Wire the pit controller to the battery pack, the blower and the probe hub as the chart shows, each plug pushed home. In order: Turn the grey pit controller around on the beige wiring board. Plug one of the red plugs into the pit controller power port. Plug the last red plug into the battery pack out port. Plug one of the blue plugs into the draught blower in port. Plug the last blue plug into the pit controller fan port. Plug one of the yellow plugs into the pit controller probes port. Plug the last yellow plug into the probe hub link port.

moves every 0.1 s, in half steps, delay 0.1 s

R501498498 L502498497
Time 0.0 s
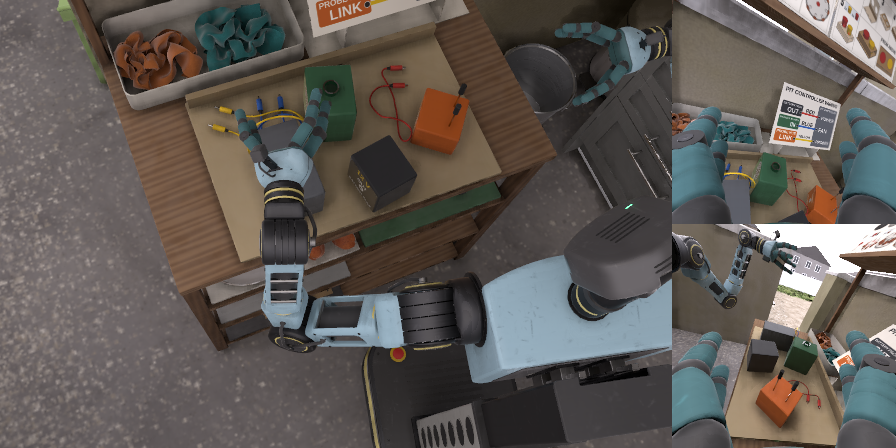C571 R627764421404511473471466589112t519434631i519566631m481566631r481434631e700799374 L494742379496507600590457506112t519566631i519434631m481434631r481566631e502812308

B501504502
B504513506
R498500496 B508526512
R489500498 L488504499 B512539518
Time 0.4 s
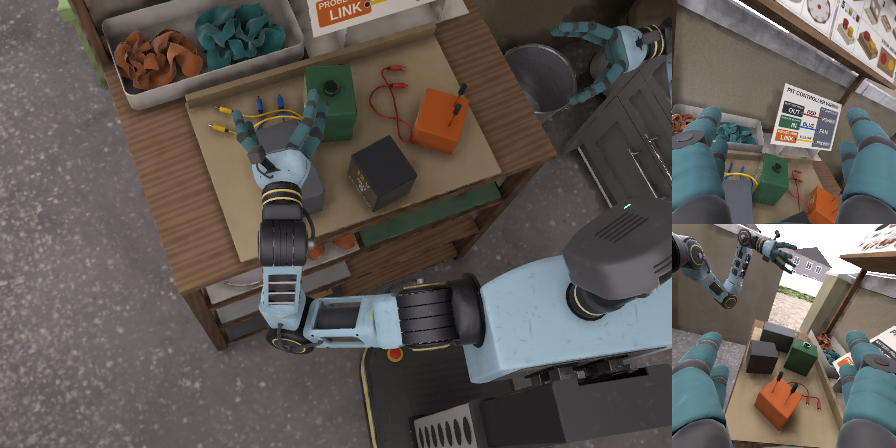C571 R624764421405510472470466589112t519434631i519566631m481566631r481434631e697799375 L492741378495507600590457508112t519566631i519434631m481434631r481566631e500812308

B514549524
B516556527
B517560528
B517560528
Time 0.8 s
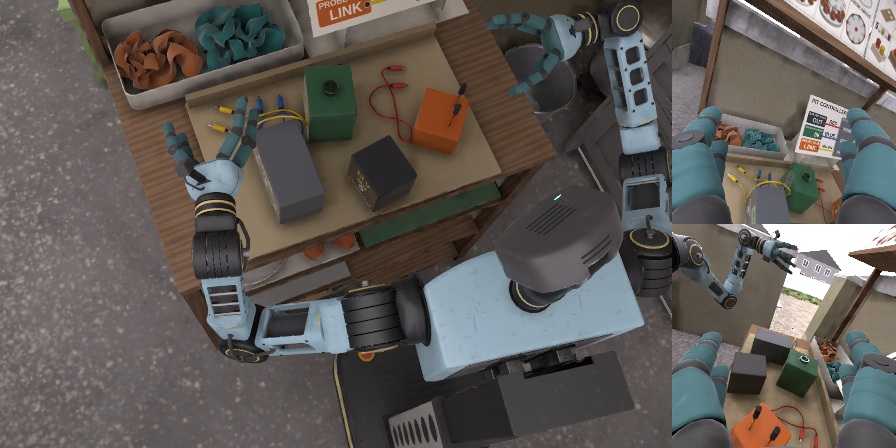C571 R591764424407511465464466587112t519434631i519566631m481566631r481434631e672799382 L462742372488507599589457514112t519566631i519434631m481434631r481566631e480812303

B516556527
B514548523
B511539518
B508527513
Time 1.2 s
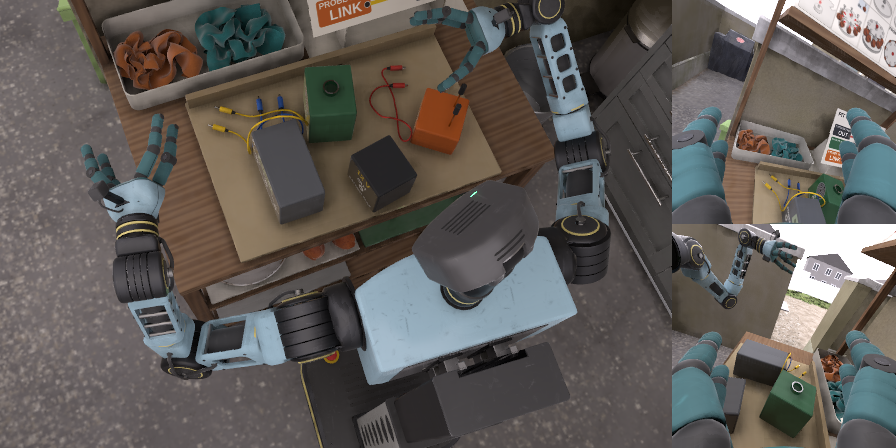C571 R555764425410511458457466584112t519434631i519566631m481566631r481434631e637799390 L431742363481507598588456521112t519566631i519434631m481434631r481566631e451812294

B504514507
hold
hold
hold
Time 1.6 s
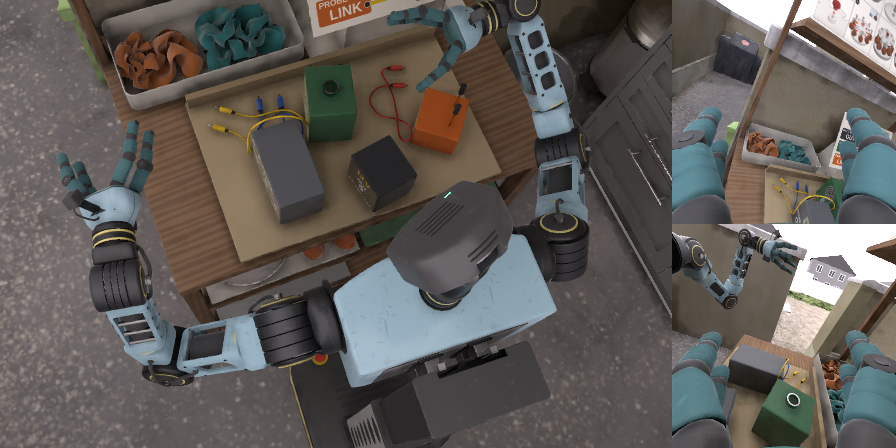C571 R551764425410511457456466583112t519434631i519566631m481566631r481434631e632799391 L428742361479507598588457522112t519566631i519434631m481434631r481566631e448812293

hold
hold
hold
hold
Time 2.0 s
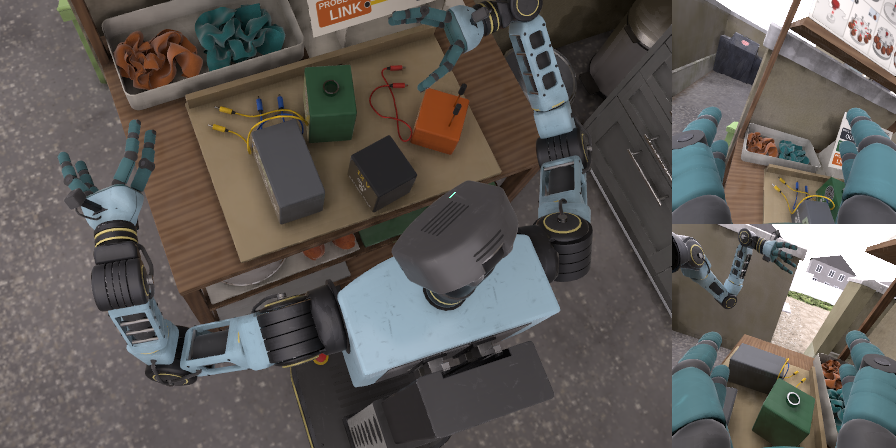C571 R551764425410511457456466583112t519434631i519566631m481566631r481434631e632799391 L428742361479507598587457522112t519566631i519434631m481434631r481566631e448812293

hold
hold
hold
hold
hold
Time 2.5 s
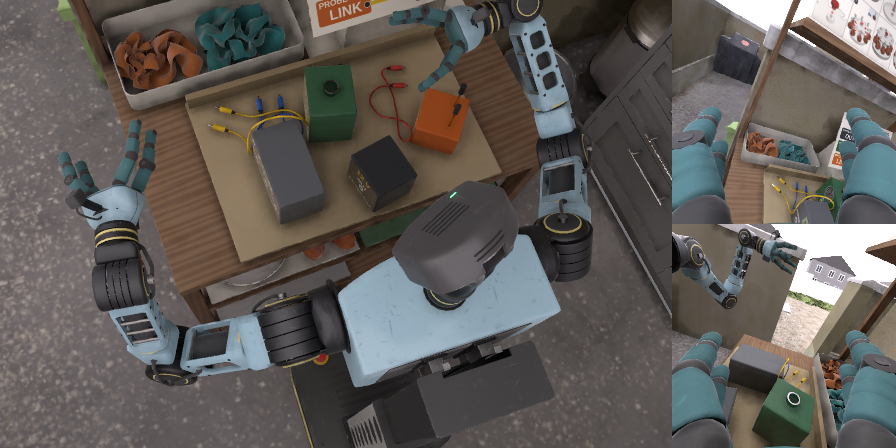C571 R552764425410511457456466583112t519434631i519566631m481566631r481434631e632799391 L428742361479507598588457522112t519566631i519434631m481434631r481566631e448812293

hold
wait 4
L523520508486500500500
L547542520470502499500
L573564534455504498500
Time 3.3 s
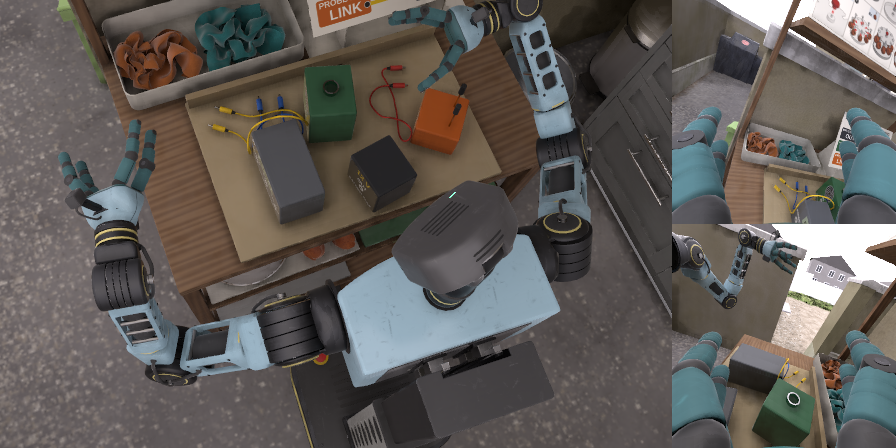C571 R551764425410511457456466583112t519434631i519566631m481566631r481434631e632799391 L429742361479509597588457522112t519566631i519434631m481434631r481566631e448812293

L589576540446504499500
L596584544441504499500
L599588544438506499500
L597590546436508497500
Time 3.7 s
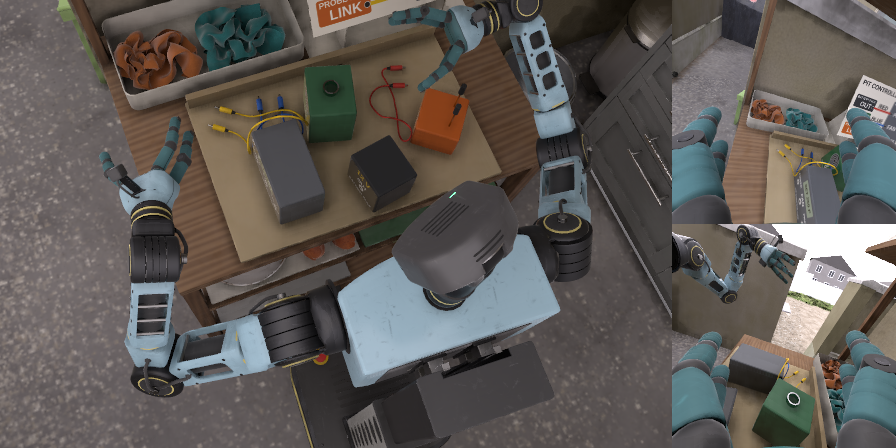C571 R551764425410511457456466583112t519434631i519566631m481566631r481434631e632799391 L444757369481541589588466534112t519566631i519434631m481434631r481566631e440800287

L596588544438508496500
L587580539443508496500
L573572531452506496500e491252461
L566566527453506494500e526232478
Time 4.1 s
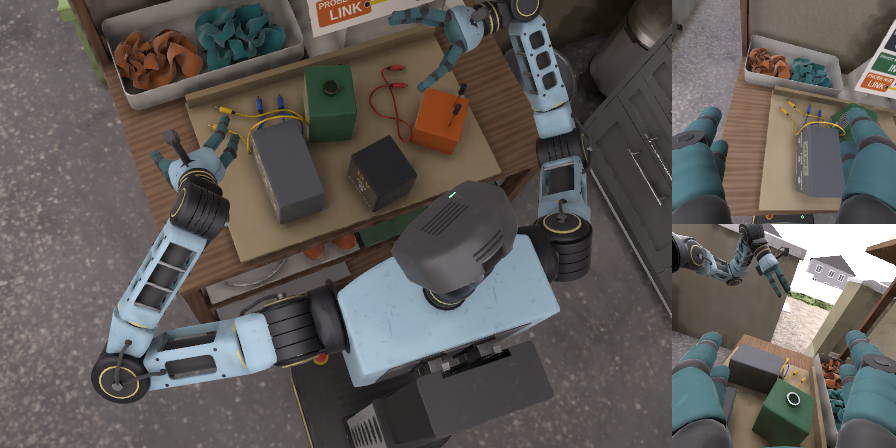C571 R551764425410511457456466583112t519434631i519566631m481566631r481434631e632799391 L459771376485567573589477540112t519566631i519434631m481434631r481566631e433778284

L572570532452506493500e559242534
L587578542445510491500
L597588551443512490500
L602592555442514489500
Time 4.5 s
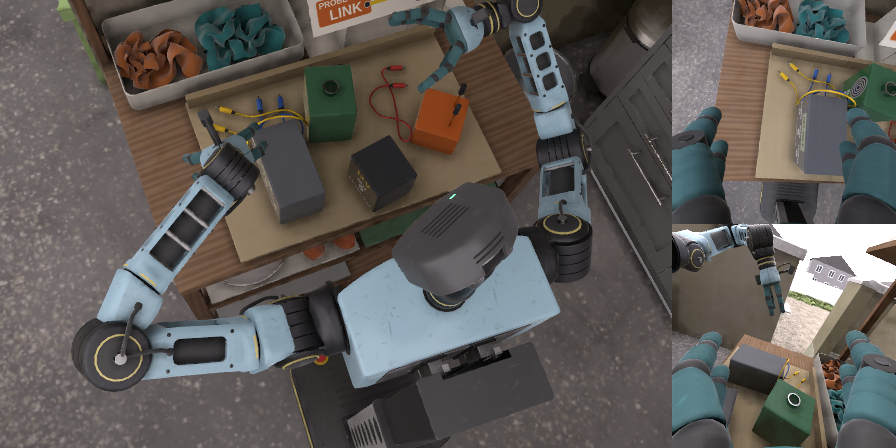C571 R551764424410511457456466583112t519434631i519566631m481566631r481434631e632799391 L472786382488588546589489543112t519566631i519434631m481434631r481566631e444727294

L602592553443514487500e551476687
L599588547444514486500e536530683
L586576537452512487500e521562658
L566560529463510490500e516566620
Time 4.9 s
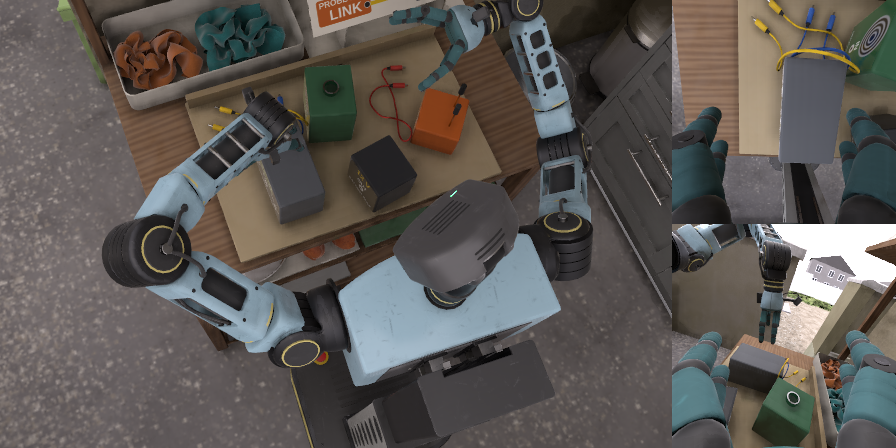C571 R552764425410511457456466583112t519434631i519566631m481566631r481434631e632799391 L487800390495598517592498540112t519566631i519434631m481434631r481566631e451724318

L541536517480506492500e510548570
L521516507491502495500
hold
hold
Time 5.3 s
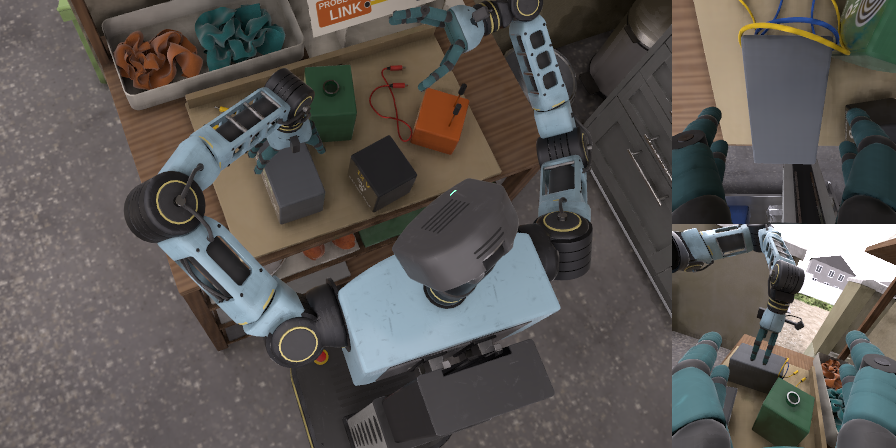C571 R552764425410511457456466583112t519434631i519566631m481566631r481434631e632799391 L496809394499600500593501536112t519566631i519434631m481434631r481566631e453732333

hold
L499500499
hold
L497500497
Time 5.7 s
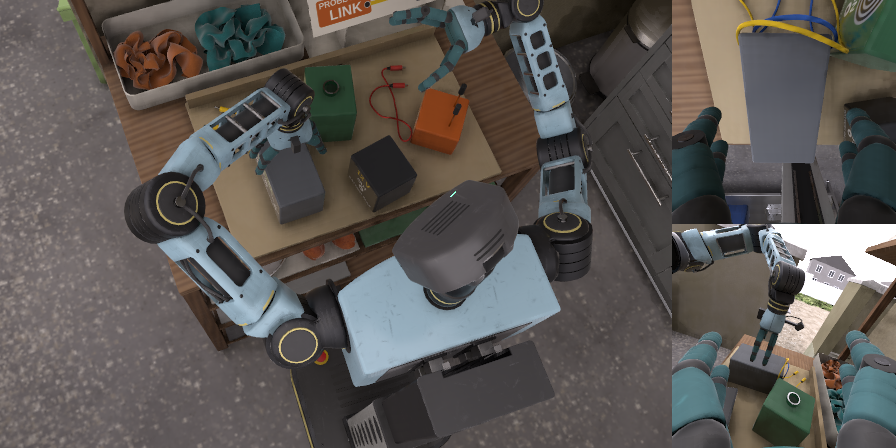C571 R552764425410511457456466583112t519434631i519566631m481566631r481434631e632799391 L496808393500600500593500536112t519566631i519434631m481434631r481566631e453732333

hold
hold
hold
L499502499
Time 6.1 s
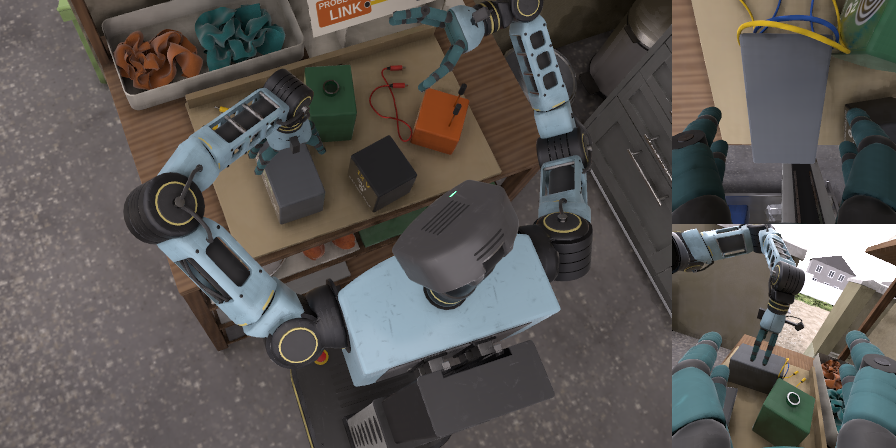C571 R552764425410511457456466583112t519434631i519566631m481566631r481434631e632799391 L495809393500600500593500536112t519566631i519434631m481434631r481566631e453732333

L500518500
L500538500500502500500e498518514
L501550499e496526518
L501552499e493530519
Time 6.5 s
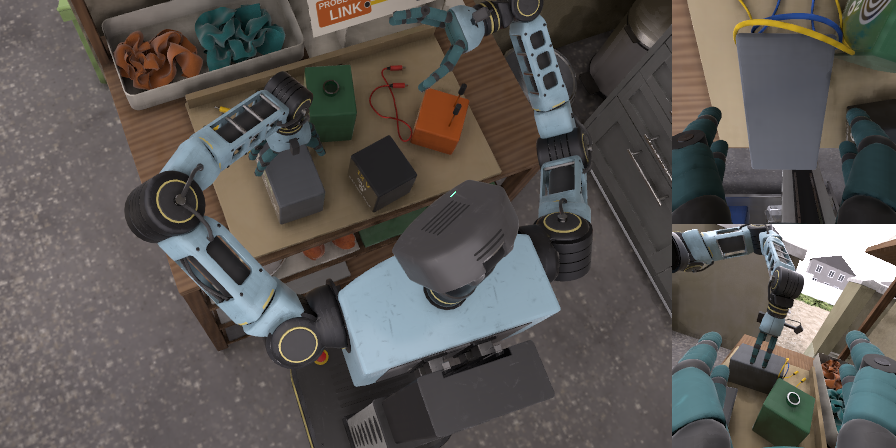C571 R552764425410511457456466583112t519434631i519566631m481566631r481434631e632799391 L495812394500600500593500536112t519566631i519434631m481434631r481566631e453733334

L501548499e493528516
L501544499503500500500e495526514
L500530497
hold
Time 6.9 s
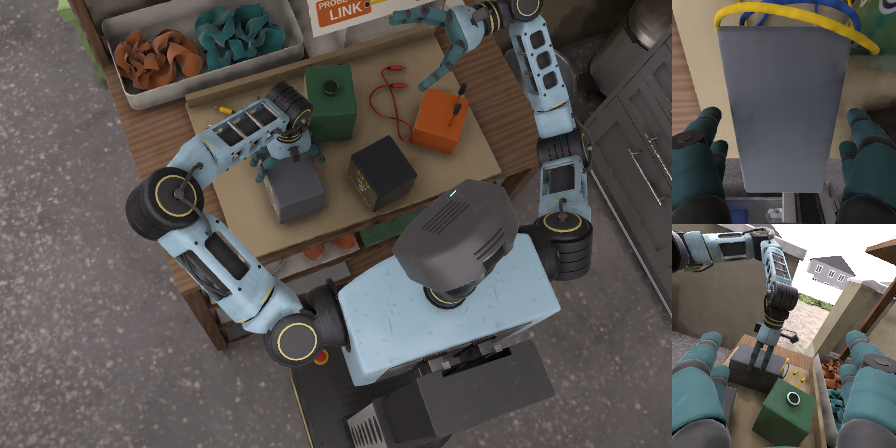C571 R552764425410511457456466583112t519434631i519566631m481566631r481434631e632799391 L496821394500600500593500535112t519566631i519434631m481434631r481566631e452738337

hold
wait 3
L501498496
hold
hold
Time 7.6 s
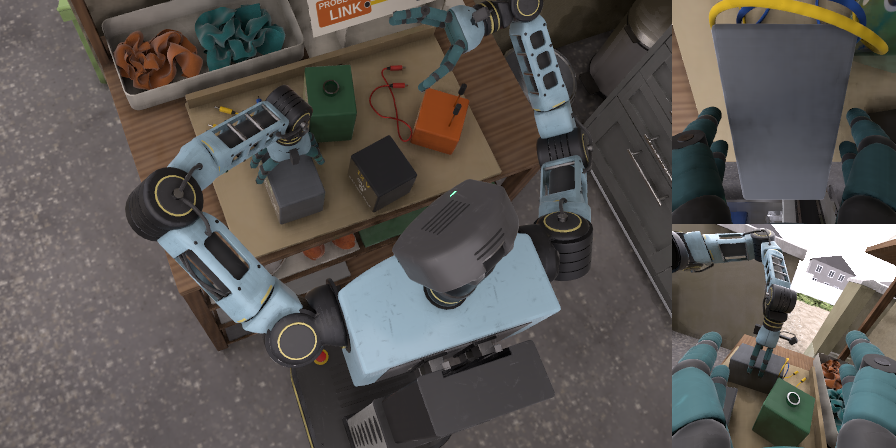C571 R552764425410511457456466583112t519434631i519566631m481566631r481434631e632799391 L496822394500600500593500536112t519566631i519434631m481434631r481566631e452739337

hold
Lt500494500i500506500m500506500r500494500
Lt500488500i500512500m500512500r500488500
Lt500488500i500512500m500512500r500488500
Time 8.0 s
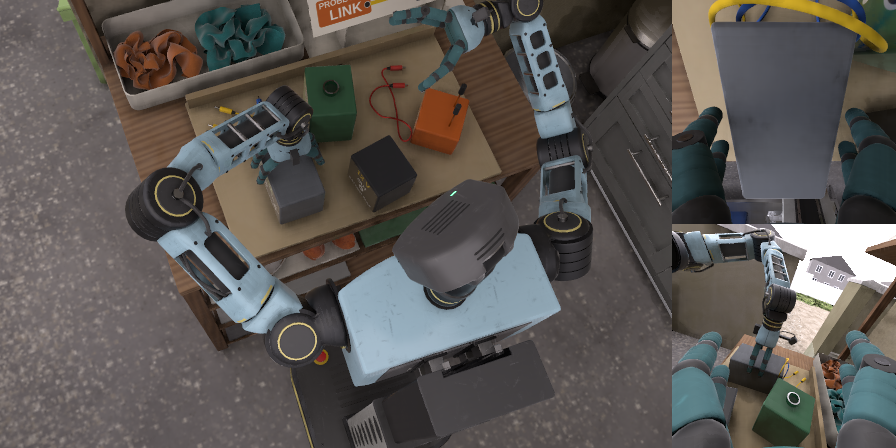C571 R552764425410511457456466583112t519434631i519566631m481566631r481434631e632799391 L496822394500600500593500536110t519563631i519437631m481437631r481563631e452739337

Lt500492500
Lt500491502i500514503m500514503r500486503
Lt500477502i500537501m500537501r500463501
Lt500462499i500558493m500557493r500443493
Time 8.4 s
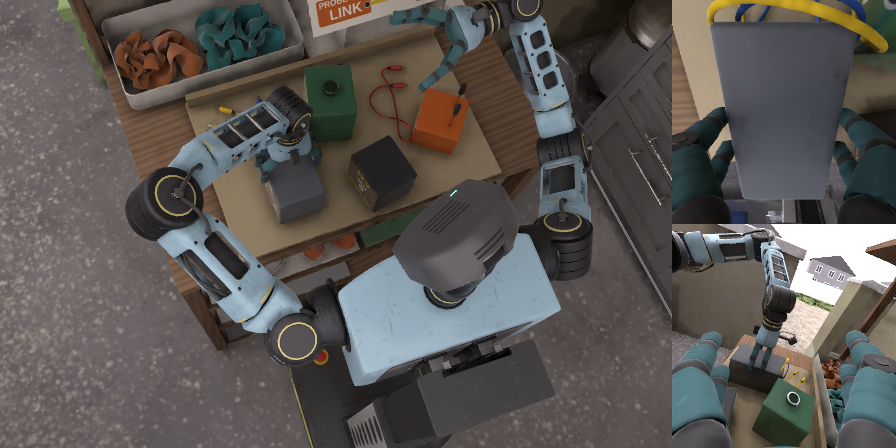C571 R552764425410511457456466583112t519434631i519566631m481566631r481434631e632799391 L496822394500600500593500535096t519556631i519444631m481444631r481556631e452739337

Lt500462498i500558491m500558491r500442491
Lm500557491
Lr500443491
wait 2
L498476496500496500500
L497456494500488500500
L494452492500468500500
L491464486501448499500
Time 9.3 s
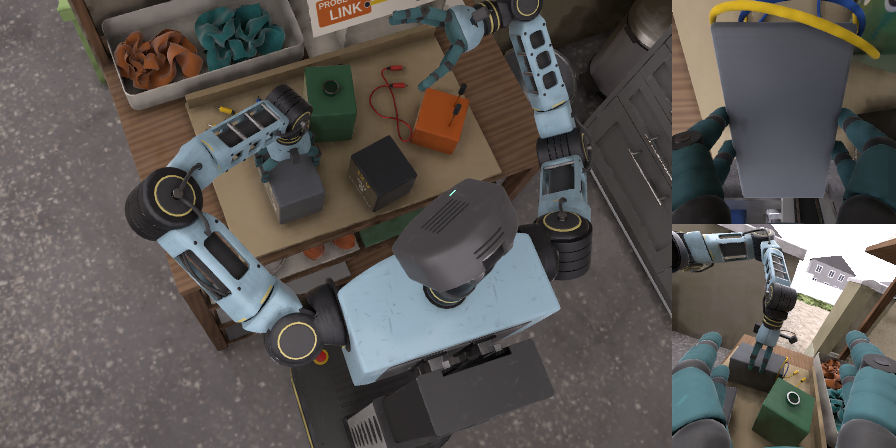C571 R551765425410511457456466583112t519434631i519566631m481566631r481434631e632799391 L495820394500600500593500538093t519554631i519445632m481445632r481555632e452738336

L487474482500432500500
L484482482500426500500e494490483
L483486483500426500500
L485490483500426500500
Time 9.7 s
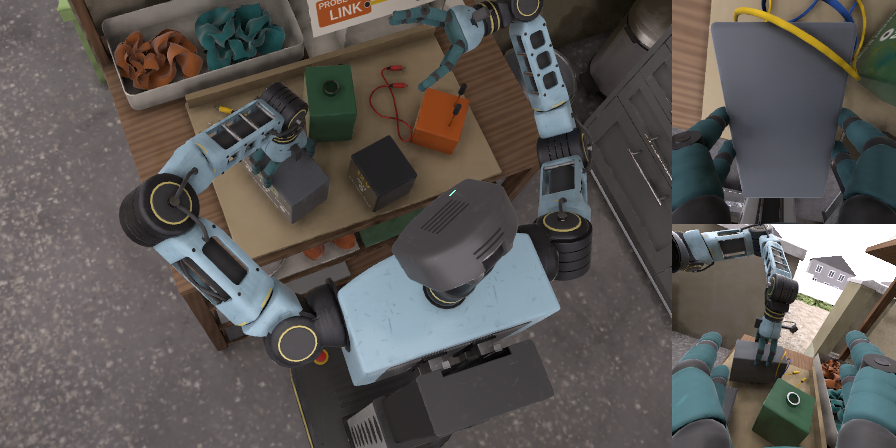C571 R552764425410511457456466583112t519434631i519566631m481566631r481434631e632799391 L493816391500600500574500568093t519554631i519445632m481445632r481555632e451734332

L485492483500426500500
L487492482500426500500
L485492481499426501500e491502486
L484490482500426500500e486512486
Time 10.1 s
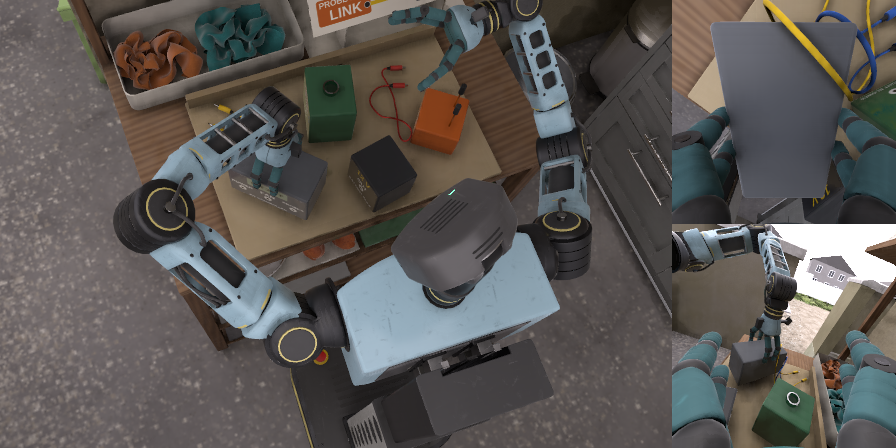C571 R551764425410511457456466583112t519434631i519566631m481566631r481434631e632799391 L490816389501600500537500593093t519554631i519445632m481445632r481555632e450732329

L484492482500426500500e486510486
L484492482500426500500t500460496i500560488m500559488r500441488e493500487
L484492482500426500500
L485492481499426501500
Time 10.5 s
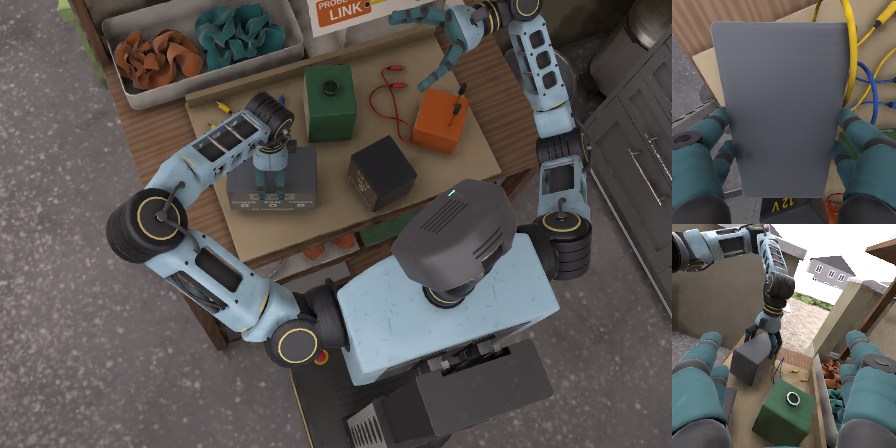C571 R551764425410511457456466583112t519434631i519566631m481566631r481434631e632799391 L488816386501600501492499600093t519554631i519445632m481445632r481554632e448733326

L487490482500428500500
L487492482500428500500e494504489
L485490483500426500500e487514488
L484492482499426501500
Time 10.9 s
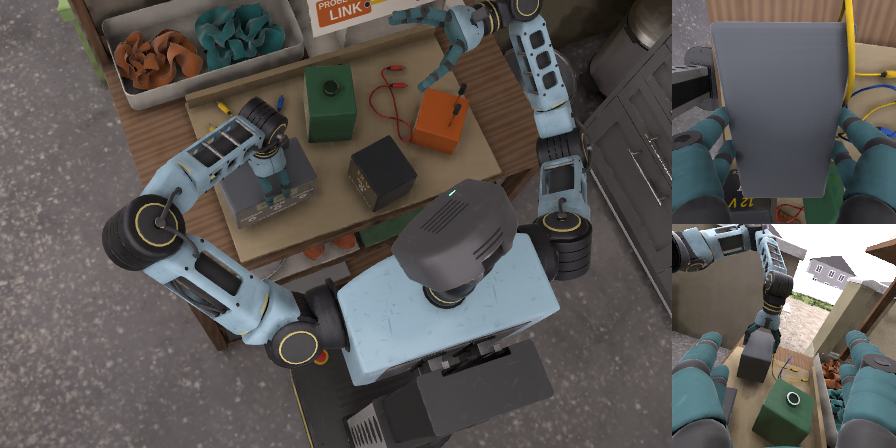C571 R552764425410511457456466583112t519434631i519566631m481566631r481434631e632799391 L485816384500600501450500586093t519554631i519445632m481445632r481554632e447732323

L484492482500426500500
L485492481500428500500
L487490482500426500500
L487492482500426500500
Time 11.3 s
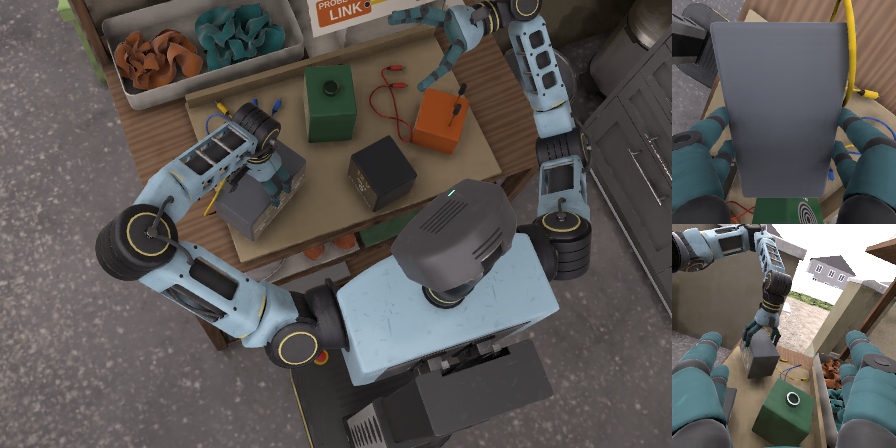C571 R551764425410511457456466583112t519434631i519566631m481566631r481434631e632799391 L482816381500600501417500556093t519554631i519445632m481445632r481554632e445732319

L485494483500426500500e500496489
L485494483500426500500
L484496482499428499500
L485496483500430500500
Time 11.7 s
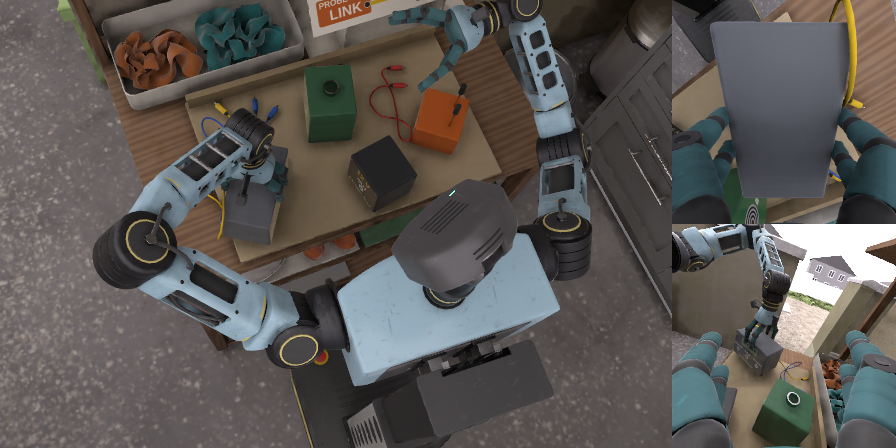C571 R551764425410511457456466583112t519434631i519566631m481566631r481434631e632799391 L479816378500600501400500508093t519554631i519445632m481445632r481554632e445730315

L488496483500438500500
L491496486500450500500
L496494490499470501500
hold
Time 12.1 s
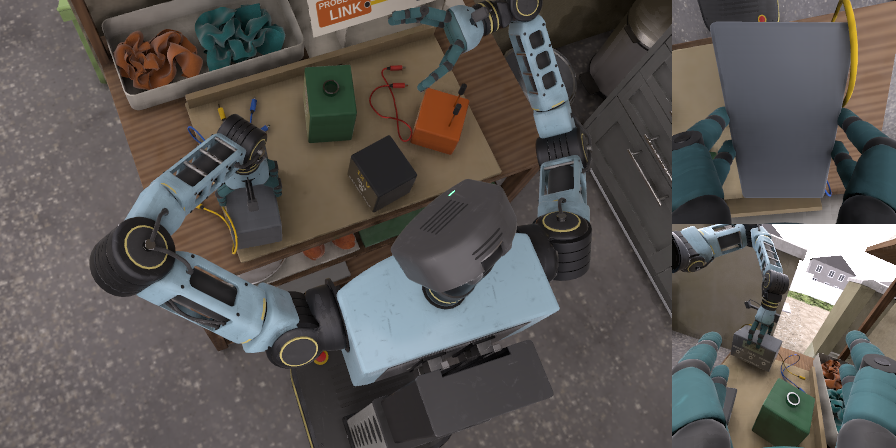C571 R551764425410511457456466583112t519434631i519566631m481566631r481434631e632799391 L476817376500600500404500473093t519554631i519445632m481445632r481554632e445729313

hold
L503492497500500500500
hold
hold
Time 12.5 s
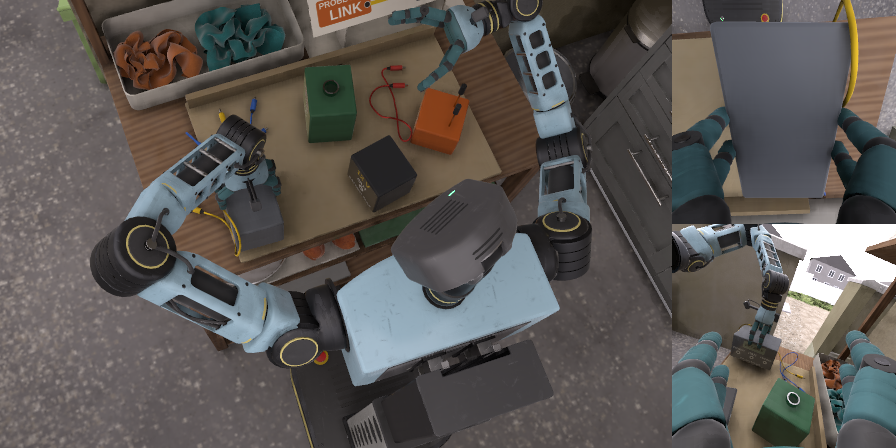C571 R551764425410511457456466583112t519434631i519566631m481566631r481434631e632799391 L476817376500600500405500470093t519554631i519445632m481445632r481554632e445729314

hold
L498490496
L490482488
L477474478
